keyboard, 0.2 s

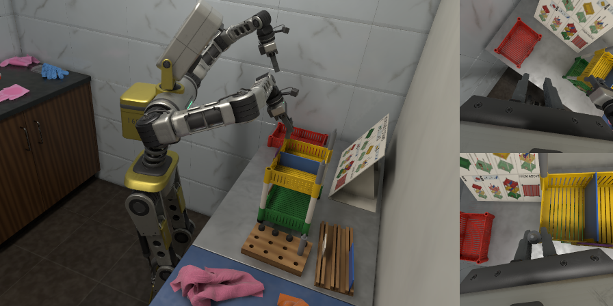R 293 651 1287, 57 82 -7, -12 0 -99, 19. L 240 496 1536, 42 91 1, 3 0 -100, 30. Base. Camera 936, 4 52 85, 100 -9 0

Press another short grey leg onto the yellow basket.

R> z21
